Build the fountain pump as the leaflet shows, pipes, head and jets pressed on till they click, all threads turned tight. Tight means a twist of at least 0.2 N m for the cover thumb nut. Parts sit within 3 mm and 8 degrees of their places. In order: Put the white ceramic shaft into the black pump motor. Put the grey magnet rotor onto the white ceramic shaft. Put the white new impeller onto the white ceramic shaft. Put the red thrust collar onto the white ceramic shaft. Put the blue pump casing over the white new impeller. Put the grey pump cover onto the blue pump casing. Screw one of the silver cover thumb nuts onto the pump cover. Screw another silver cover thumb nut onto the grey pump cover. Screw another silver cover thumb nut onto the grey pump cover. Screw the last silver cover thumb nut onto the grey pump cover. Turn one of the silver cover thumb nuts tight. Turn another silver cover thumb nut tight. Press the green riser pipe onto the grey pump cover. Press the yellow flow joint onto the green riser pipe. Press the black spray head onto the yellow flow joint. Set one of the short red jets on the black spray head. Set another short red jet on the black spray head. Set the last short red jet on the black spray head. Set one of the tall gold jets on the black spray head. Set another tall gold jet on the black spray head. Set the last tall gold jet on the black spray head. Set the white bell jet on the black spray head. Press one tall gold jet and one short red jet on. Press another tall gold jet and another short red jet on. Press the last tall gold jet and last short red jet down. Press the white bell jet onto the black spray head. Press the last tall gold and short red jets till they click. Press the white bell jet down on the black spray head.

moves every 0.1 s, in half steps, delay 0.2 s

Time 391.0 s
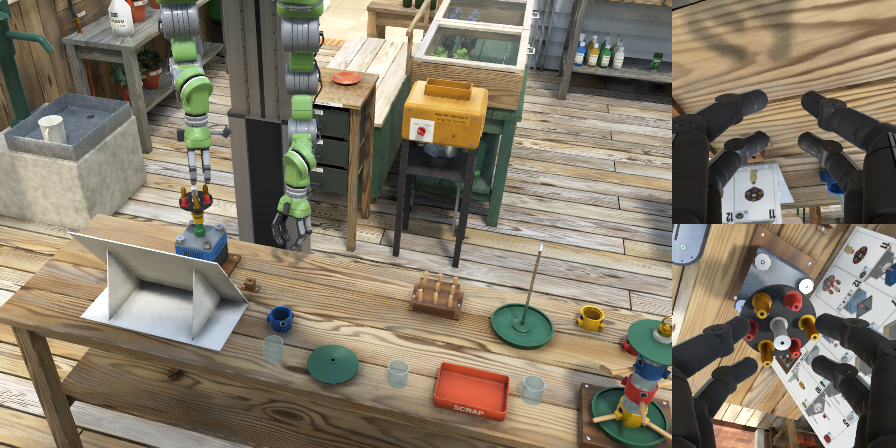C535 R402736639500599487525487404049t518467646i518532646m482531646r482469646e387704716 L467790639488597481586500448024t518520647i518480646m482480646r482520647e474747726

R485512499
R497504503500500500500
R501500502m500501500r500499500
hold
R499500503
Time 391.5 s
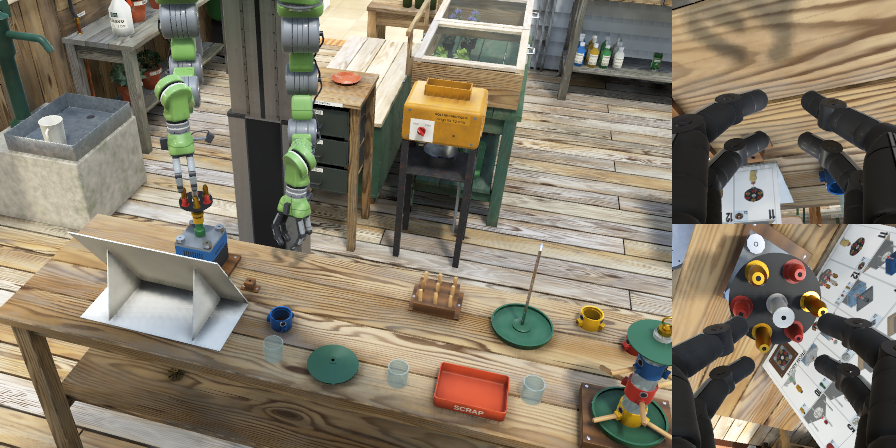C535 R397739637504599485525484404050t518467647i518533646m482533647r482467647e385708717 L468791639488597481586500449024t518520647i518480646m482480646r482520647e474747726

R499512503
R501524502501502502500
R500524504
R500516504498502501500
R498512505
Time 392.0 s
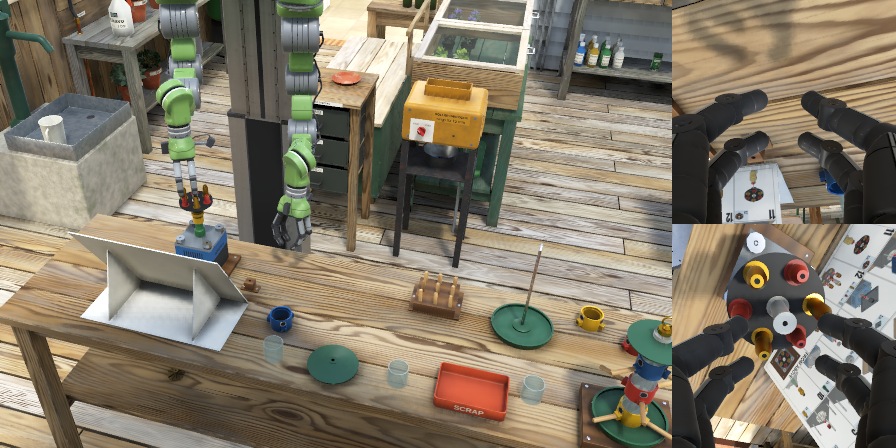C535 R397743637503599485524485404050t518467647i518533646m482533647r482467647e385710717 L468791639488597481586500448024t518520647i518480646m482480646r482520647e474747726

hold
R499510503
Rt501498501i500499501
Rt501496501i500501501m500502500r500498500
R499514503t501496501e500502506 Le500502500
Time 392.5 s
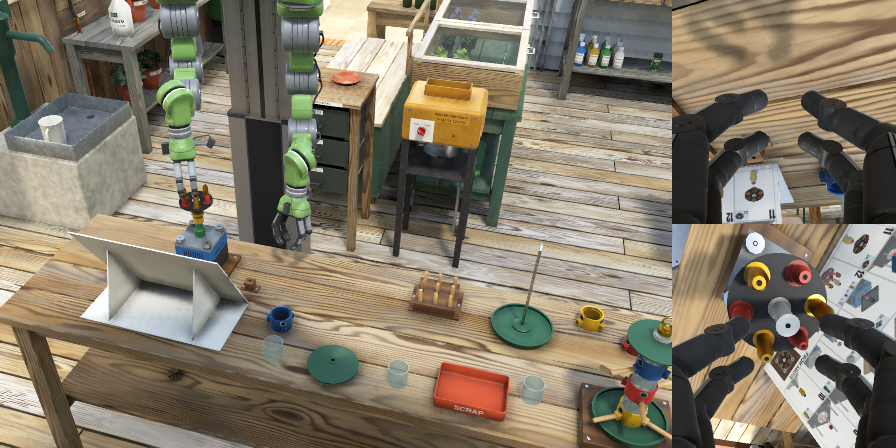C535 R397743638504599484524484404050t518468646i518534646m482533647r482467647e385711718 L468791639488597481586500448024t518520647i518480646m482480646r482520647e474747726

R498520505499500503500t501495501e499508509
R498526507t500495501e501516513
R498534507499502503500i500501501e501518513
R498542505501502504500t500494501e501520513
R497546503502500506500 Le500494500
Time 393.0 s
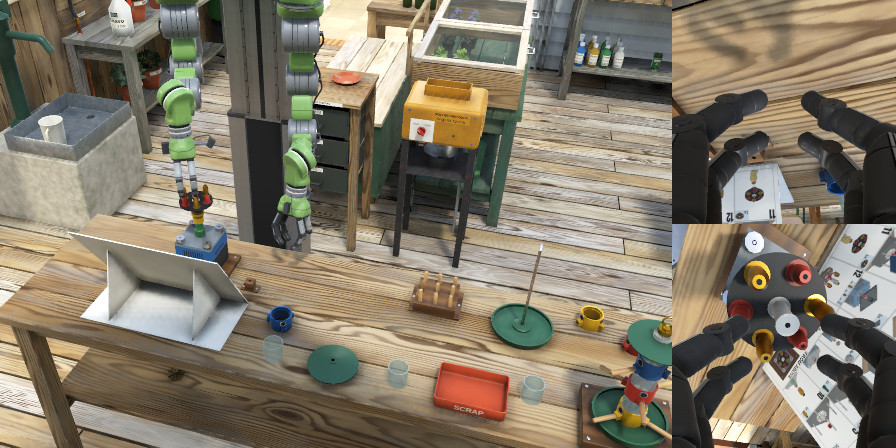C535 R397743638504598482523481405052t518468646i518536646m482535647r482465646e384711719 L468790639488597481586500449024t518520647i518480646m482480646r482520647e474747726

R497548503t500492502i500500502
Rt500492502i500499502
hold
Rt500491503i500498503
R497548499i500497503
R497556499509500507500t500491503
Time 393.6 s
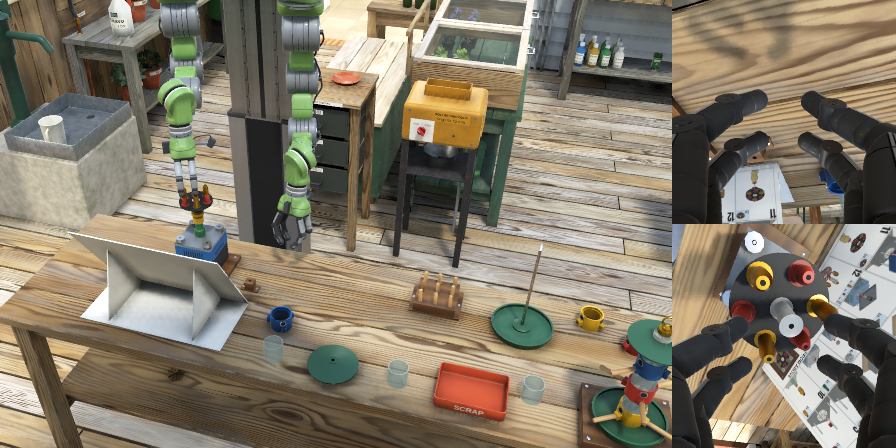C535 R397744639504598481524481405054t518467645i518537646m482535647r482465646e384711720 L468790640488597480586500448024t518520647i518480646m482480646r482520647e474747726

R497566499512500508500t500491503i500497502
R497568503502502506500t500490503
R494566507495500504500
R494554502501500504500t501489503
R498540494510500505500t501488503
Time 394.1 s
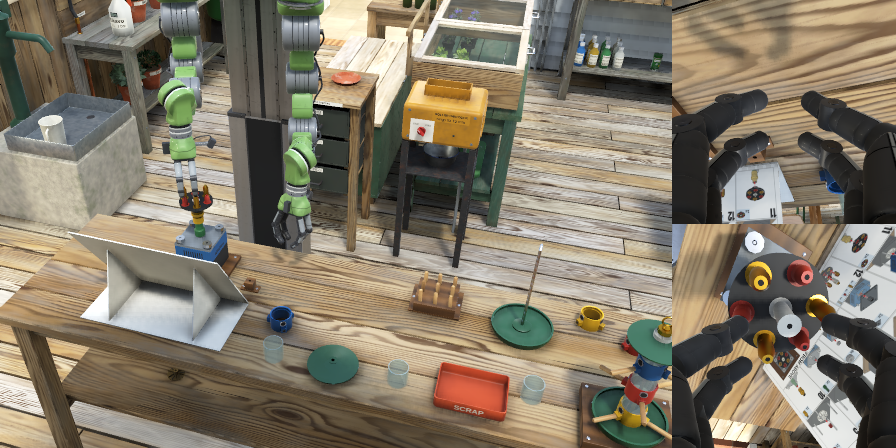C535 R397744639504598480523479405053t518467646i518536646m482535647r482465646e384713721 L468790640488597480586500448024t518520647i518480646m482480646r482520647e474747726

R499528492t501487502i500496502
R500518494506500504500t500487502
R500510500i500499502
R499504503503502503500
R500500504i500503502
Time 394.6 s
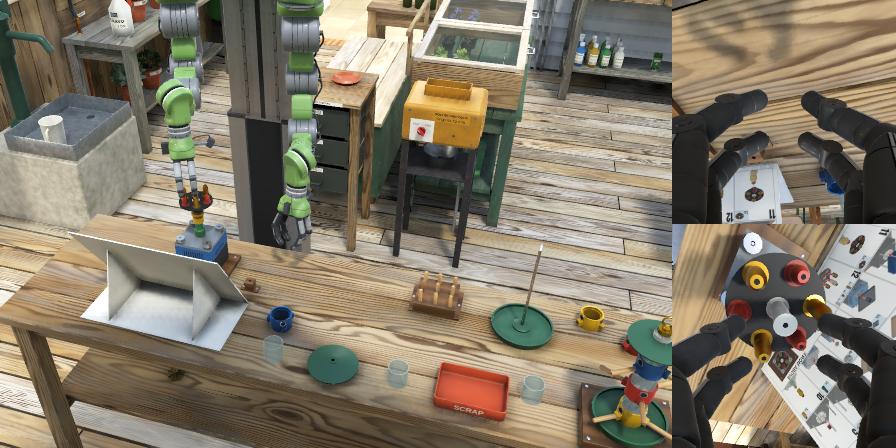C535 R397743637505598483524482405053t519462648i518531647m482535647r482465646e384710719 L468791639488597481586500449024t518520647i518480646m482480646r482520647e474747726

R500492504501500502500t500499500i500503501
R499482503t500507498i500503500
R499476503t500509498i500502499
R501482504i500501498
Rt500504500
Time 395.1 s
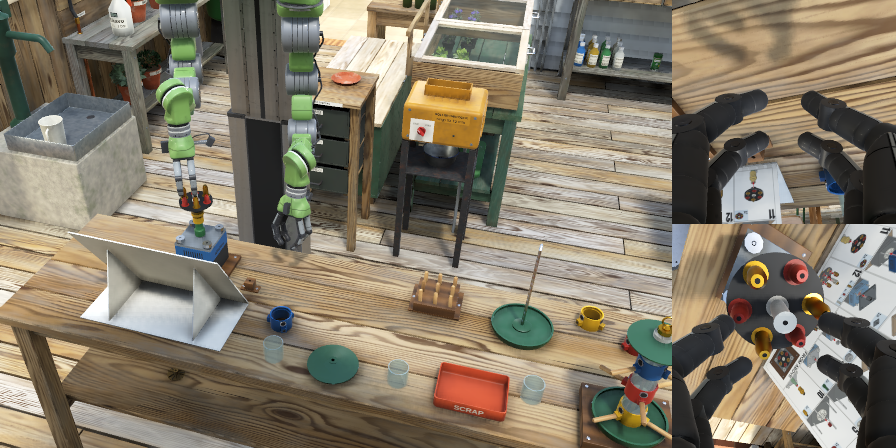C535 R397740638504599484523483404058t519461647i518535648m482535647r482465646e385708718 L468790639488597481586500448024t518520647i518480646m482480646r482520647e474747726

hold
Rt500501500
Rt500503500i500497500m500497500r500503500
Rt500505500i500495500m500495500r500505500
R498498501503500501500t500505500i500495500m500495500
R498496501505500502500t500506500i500495500m500495500r500505500
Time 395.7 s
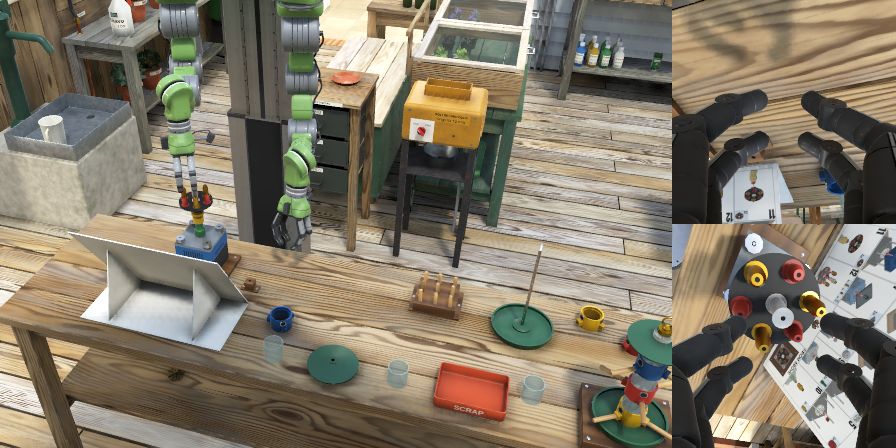C535 R397739638504599484523483404049t519467647i518533647m482533647r482467647e385708718 L468790639488597481586500448024t518520647i518480646m482480646r482520647e474747726

R501494502505500502500t500506500i500495500m500495500r500505500
R501494502504500505500t500506500i500495500m500495500r500505500
R501494502504500505500t500506500i500495500m500495500r500505500
R501494502506500504500t500506500i500495500m500495500r500505500
R499494503506500504500t500506500i500495500m500495500r500505500
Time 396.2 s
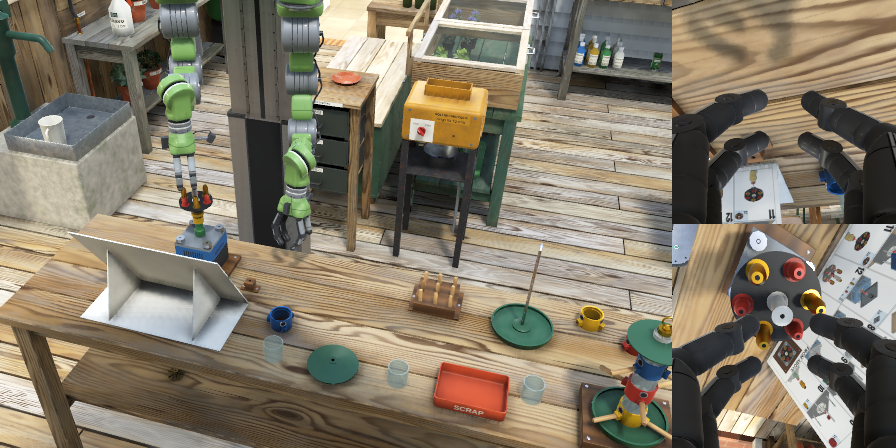C535 R397738637500599488524489404033t519477647i518526647m482525647r482474647e386704716 L468790639488597481586500448024t518520647i518480646m482480646r482520647e474747726

R499494503506500504500t500506500i500495500m500495500r500505500
R501494502506500504500t500506500i500495500m500495500r500505500
R500494500506500504500t500506500i500495500m500495500r500505500
R500494500506500504500t500506500i500495500m500495500r500505500
R501496502505500502500t500506500i500495500m500495500r500505500
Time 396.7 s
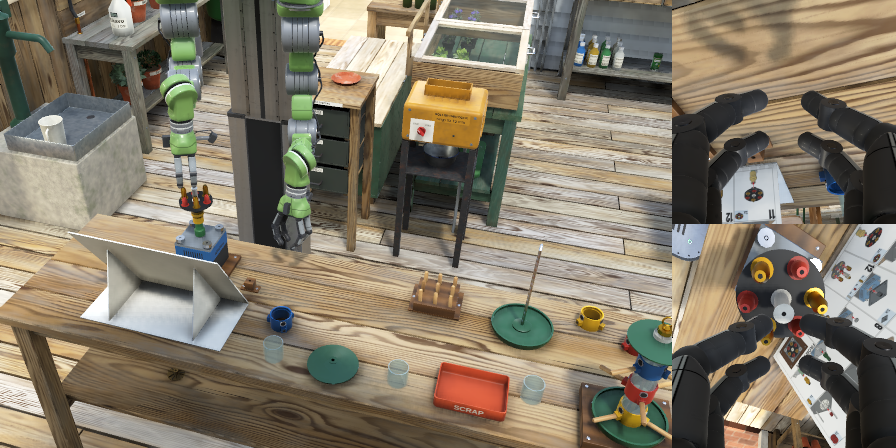C535 R398737637496600494524495403016t519486647i518518647m482518647r482482647e387700713 L468790639488597481586500448024t518520647i518480646m482480646r482520647e474747726

R501496502505500502500t500506500i500495500m500495500r500505500
R500498500t500506500i500495500m500495500r500505500
R500498500503500501500i500495500m500495500r500505500
Ri500495500m500495500r500505500
Ri500495500m500495500r500505500
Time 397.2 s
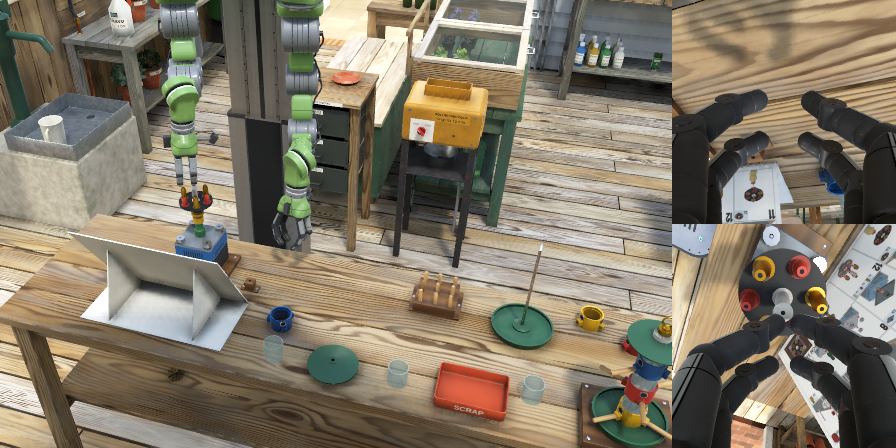C535 R398736637494600499524500403000t519496647i518511647m482510647r482490647e388697710 L468791639488597481586500448024t518520647i518480646m482480646r482520647e474747726

Ri500494500m500495500r500505500
Rt500505497i500492496m500493497r500507497
Rt500504498i500494497m500496498r500504498
Rm500496498r500504498
Rt500504498i500494498m500495498r500505498
R500508504
R498520505498502501500
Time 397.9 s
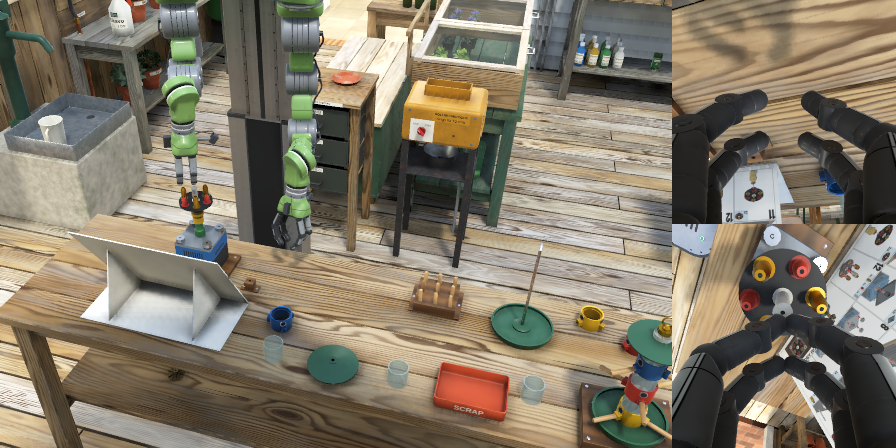C535 R398736637494600499524500403000t519496647i518508647m482506647r482494646e388696710 L468791639488597481586500448024t518520647i518480646m482480646r482520647e474747726

R498528505
R498528505501500502500t500503498i500495497
R498522505r500504498
Rt500518490i500474485m500475485r500525485
Rt500532478i500456466m500457465r500543465
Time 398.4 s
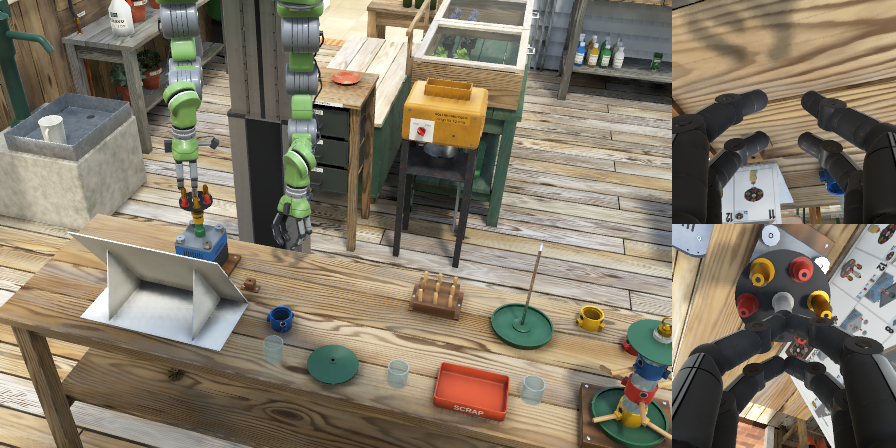C535 R398740637494600498524500403000t519496646i518508646m482506647r482494646e388700711 L468790639488597481586500448024t518520647i518480646m482480646r482520647e474747726

Rt500538469i500449451m500451450r500549450
R496518501i500450452r500548451
R496528501501500504500m500452452r500548452
R496548501503500507500
R494556502505500509500
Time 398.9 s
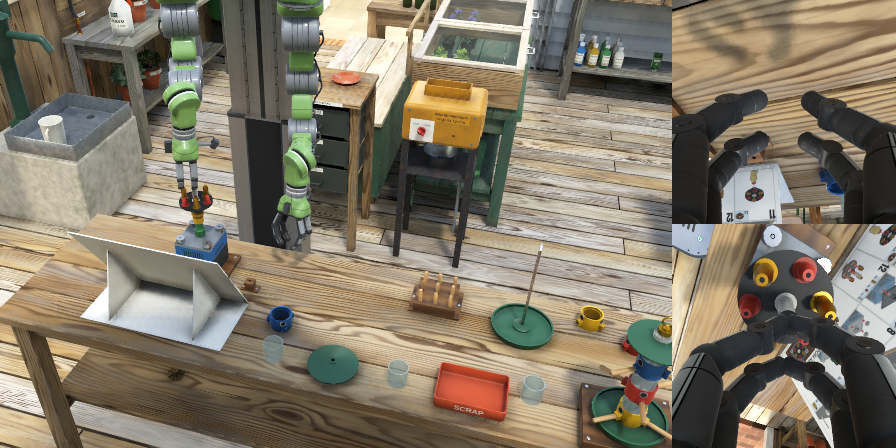C535 R398741637494600498524500403000t519499644i518507645m482504645r482496645e388701711 L468790639488597481586500448024t518520647i518480646m482480646r482520647e474747726

R493558503i500449454
R493548503506502504500t499535472
R494530500503502503500
R494516500501500504500
R496504501501500504500
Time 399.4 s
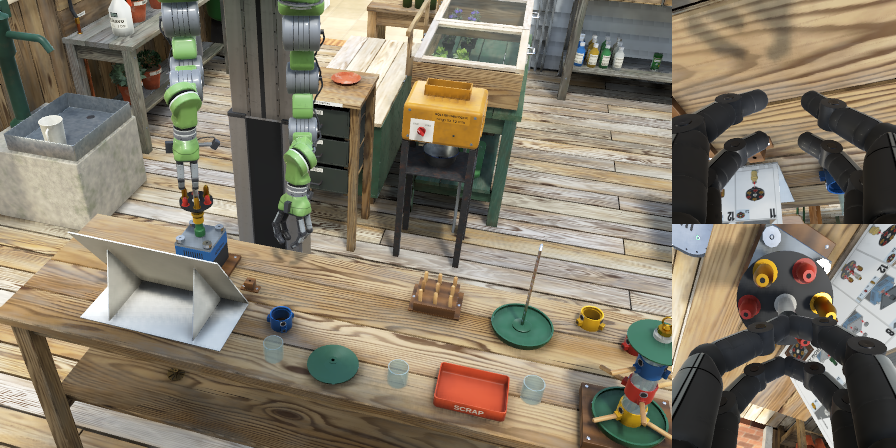C535 R398741637495600498524499403000t519499643i518507644m482504645r482496645e388701710 L468790640488597480586500448024t518520647i518480646m482480646r482520647e474747726

R497496503501500502500
R499490503t500535471
R500482504i500449453
R500474506i500449452
R500478504
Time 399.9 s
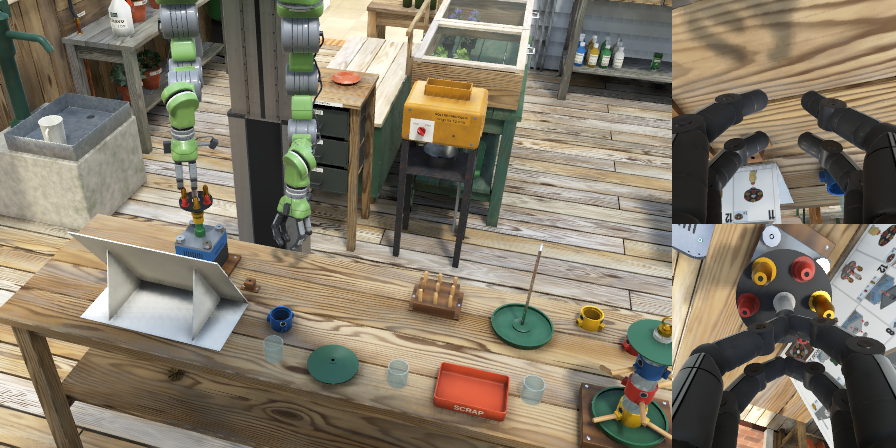C535 R398739637495600498524500403000t519499644i518507645m482504645r482496645e388699711 L468791639488597481586500448024t518520647i518480646m482480646r482520647e474747726

R499488503
hold
hold
R517492506499500503500t500534471i500450453m500453453r500546453
R539486513498500505500t500518485i500465473m500468473r500532473
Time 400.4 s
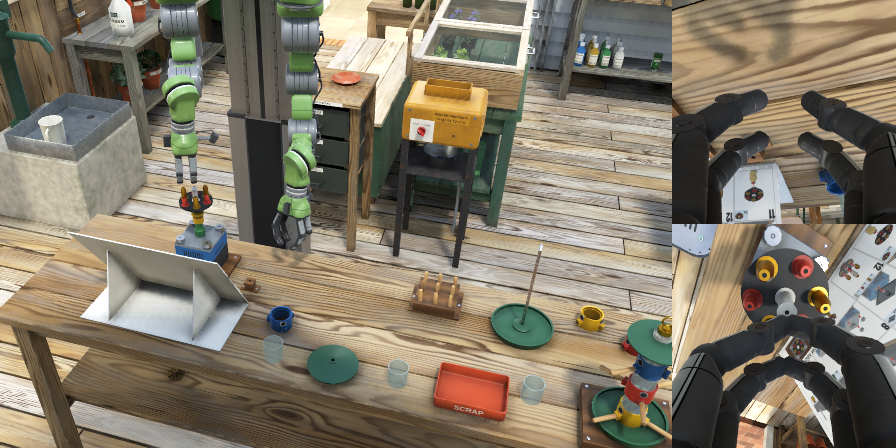C535 R398736637494600498524500403000t519499644i518507645m482504645r482496645e388697711 L468790639488597481586500448024t518520647i518480646m482480646r482520647e474747726

R566486520497500510500t500484500i500503497m500505497r500494497
R585494525497500514500t500459503i500538502m500540502r500460502
R589510524497500514500t500458503i500544504m500544503r500456503e546498508 Le499502498
R577526522498500511500t500470501i500535503m500535502r500465502e541506506
R553528516498500507500e529510504
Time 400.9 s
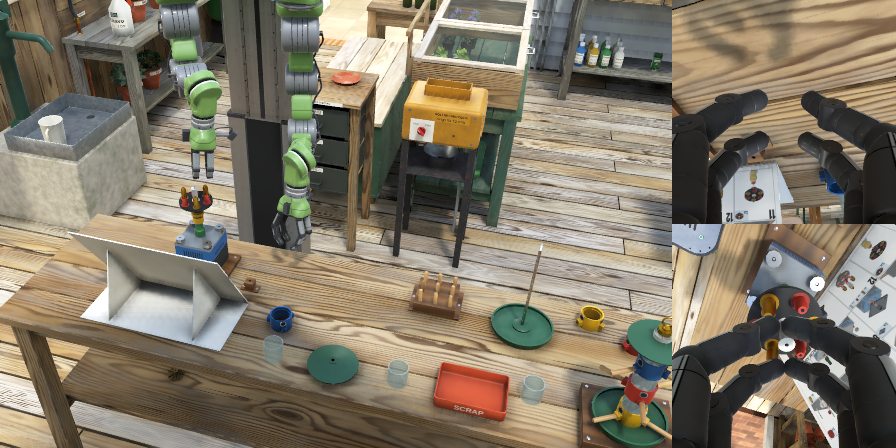C535 R415735642484599496524500403054t519463647i518534648m482533647r482467647e397696712 L468790639488597481586500449024t518520647i518480646m482480646r482520647e474747726

R531522509t500497500i500504500r500496500e517508504
R513510506498500501500i500501499m500501500e505504502
Rt500501500i500500499e501502502
R497500503i500499499m500499500r500501500
hold
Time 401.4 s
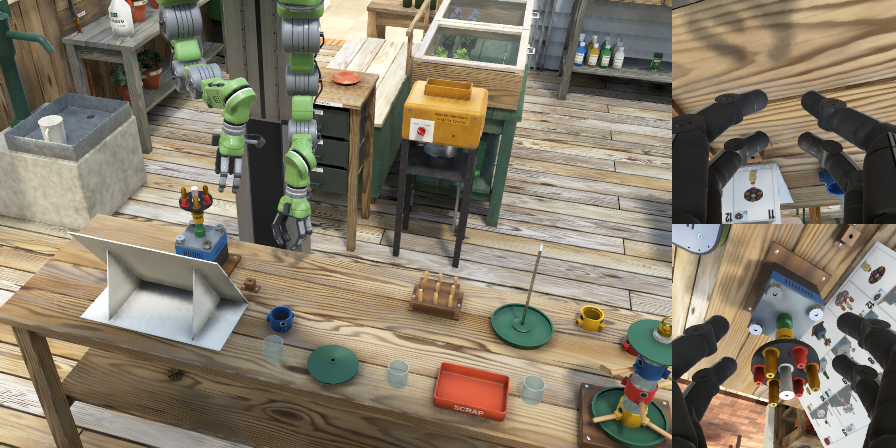C535 R424740643480598495524500403079t519452647i518547647m482548647r482452647e402697713 L468791639488597481586500449024t518520647i518480646m482480646r482520647e474747726

hold
Rt500501500i500499500m500499500r500501500
R499494515
R503488535r500501500
R507480557
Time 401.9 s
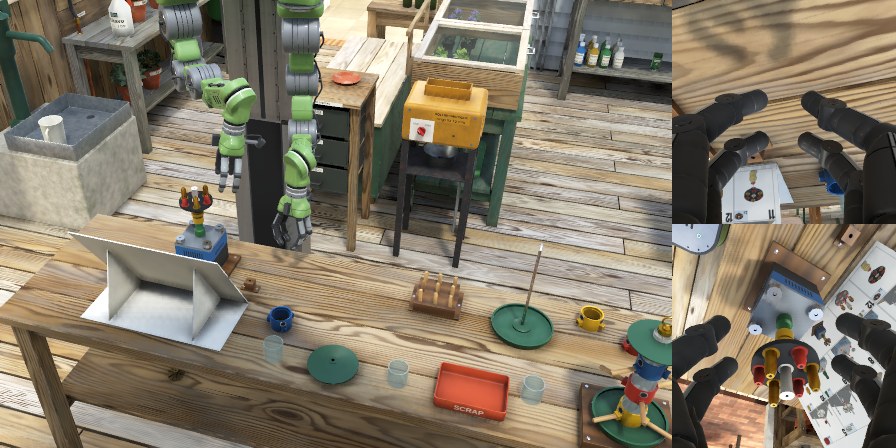C535 R424740644480598495524500403077t519453646i518546646m482547647r482453647e402697714 L468791639488597481586500449024t518520647i518480646m482480646r482520647e474747726

R508474576
R509476572e491498544
R506488543e498508522 Le499496498
R503498514
hold
